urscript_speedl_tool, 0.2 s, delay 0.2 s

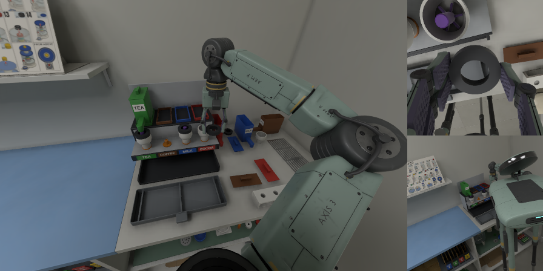R 38 296 429, 0 100 -1, 100 0 -4, 57. Base. Head 13 38. Camera 547, 0 62 79, 100 0 0

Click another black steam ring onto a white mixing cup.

speedl(in_tool([0.069, -0.030, 0.026, -0.01, -0.01, -0.28]), a=5)
rq_move(154)
set_base([0.000, 0.000, 0.00])
set_head([0.00, 0.00])
